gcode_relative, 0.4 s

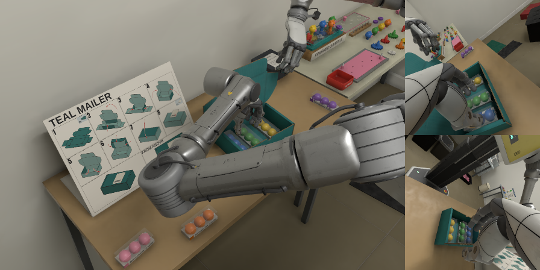R 645 -146 210, 18 38 -91, -90 43 0, 45, tips 14 20 134, 25 81 136, 7 82 135, -12 81 131. L 541 83 125, 1 1 -100, -15 99 1, 49, tips 13 -18 134, 25 -84 136, 7 -84 135, -11 -84 131. Base. Camera -121 698 916, 61 -41 -68, -56 -83 0

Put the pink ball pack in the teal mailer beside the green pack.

T1 G91 G1 X0.0 Y0.0 Z0.0 A0.0 B0.0 C0.0 S44.8
T2 G91 G1 X-41.6 Y54.2 Z7.1 A0.1 B-0.1 C6.8 S49.5
